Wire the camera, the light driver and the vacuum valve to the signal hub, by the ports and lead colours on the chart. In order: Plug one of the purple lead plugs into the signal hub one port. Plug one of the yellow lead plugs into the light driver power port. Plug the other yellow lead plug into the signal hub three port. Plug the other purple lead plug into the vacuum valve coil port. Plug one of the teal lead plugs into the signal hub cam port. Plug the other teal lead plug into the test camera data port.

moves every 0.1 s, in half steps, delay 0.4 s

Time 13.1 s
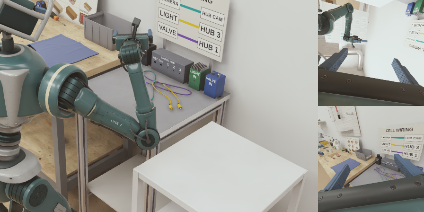C531 R485670654498507600600492503110e501739588 L388686712590508457543492590110e307740699

hold
B500500498
B501500491
B503501482
B505501472
B507501464
B508501455
B509501448
B510501440
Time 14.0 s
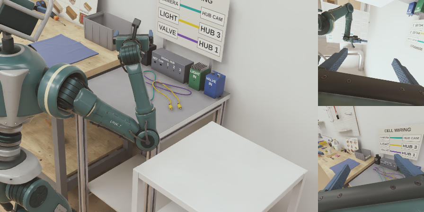C531 R487670651501507600600492499110e501739584 L392686712589508454546492588110e312740703

B511501435
B512501429
B513502424
B514502419
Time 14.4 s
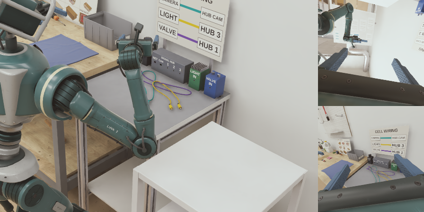C531 R494670640515507599599492485110e498739569 L408686713581508442558492581110e330740715

B514501418
B514501416
B514501416
B515502416
